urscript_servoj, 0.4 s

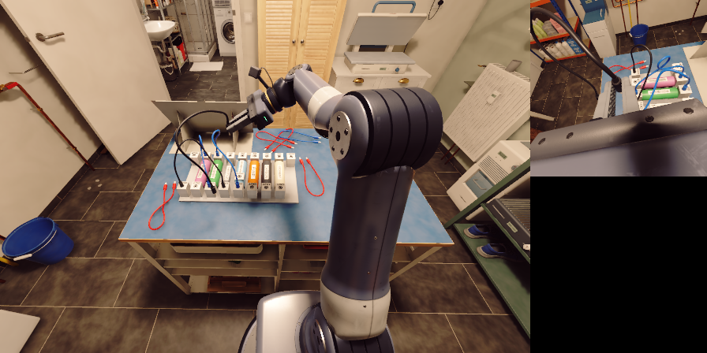R joints -8 32 66 59 86 81, 524 260 353, -12 85 -52, 99 16 3, 13. Torso joints 517. Base. Camera 21 155 692, 68 1 -74, 2 -100 0
servoj([-0.1421, 0.5554, 1.1581, 1.0319, 1.4955, 1.4175])
rq_move(226)
set_torso([0.517])
set_base([0.000, 0.000, 0.0000])

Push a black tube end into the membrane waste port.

servoj([-0.1385, 0.5534, 1.1624, 1.0319, 1.4977, 1.4145])
rq_move(254)
